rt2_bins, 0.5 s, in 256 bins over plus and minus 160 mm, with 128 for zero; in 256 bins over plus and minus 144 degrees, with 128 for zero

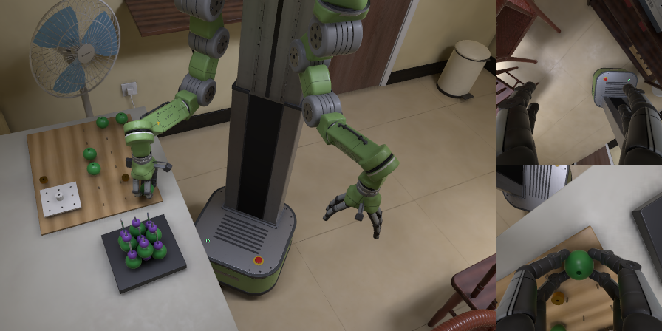R 392 -241 856, 0 0 -100, 96 27 0, 26, tips 18 -21 146, 18 21 146, -18 21 146, -18 -21 146. L 334 411 987, 0 0 -100, 0 -100 0, 126, tips 18 74 147, 18 -74 147, -18 -74 147, -18 74 147. Base. Camera 1144 317 1993, -65 -19 -74, -37 93 8

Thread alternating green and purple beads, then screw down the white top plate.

0 128 128 138 128 128 128 236 128 129 128 128 127 127 128 126 127 128 129 127 128 128 128 128 128 128 0 128 128 128 128 128 128 128 128 128 128 128 128 128 128 128
